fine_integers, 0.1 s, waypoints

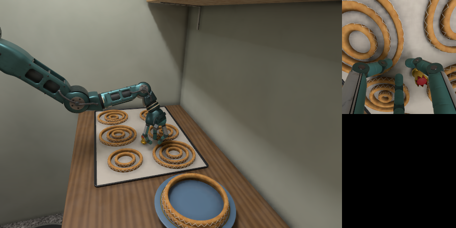R 569 -267 49, 0 0 -100, -30 95 0, 32, tips 0 -24 152, 20 12 152, -21 12 153. Base. Camera -3 -859 583, 68 60 -43, 68 -73 7
56917,-26710,4931,-4788,31035,-10,3166,0,-2423,15213,2038,1177,15244,-2132,1231,15274,0,0,0

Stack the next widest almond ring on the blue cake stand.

56907,-26697,3537,-4794,30995,19,3283,0,-2486,15224,2064,1178,15219,-2173,1193,15283,2,0,1
